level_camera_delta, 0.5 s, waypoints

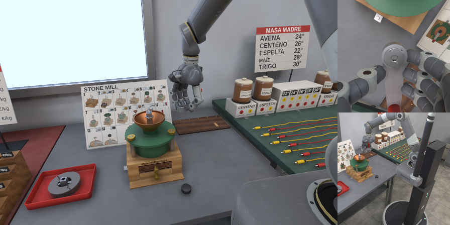R 67 316 708, -5 100 5, -62 -7 78, 25, tips 0 -24 174, 30 24 178, 0 24 178, -30 24 178. Base. Camera 533, -1 44 90, 100 3 0

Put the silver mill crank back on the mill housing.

R398421410500566500485t500535483i500477492m500478492r500478492 B500500500
